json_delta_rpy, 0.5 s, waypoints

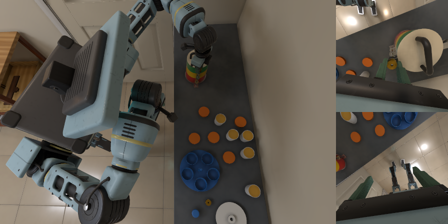R 360 57 294, 0 0 -100, 0 -100 0, 110. L 436 400 183, 0 0 -100, 19 98 0, 25. Base. Camera 521 -117 943, -18 30 -94, 93 37 -6

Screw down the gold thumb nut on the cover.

{"right": {"position": {"x": 0.7, "y": -0.4, "z": -0.2}}, "left": {"position": {"x": 1.4, "y": -2.2, "z": -1.0}, "rotation": {"roll": -0.3, "pitch": 0.1, "yaw": 52.0}, "grip": 0.34}, "base": {"forward": 0.1, "left": -0.1, "turn_left": 0.0}}
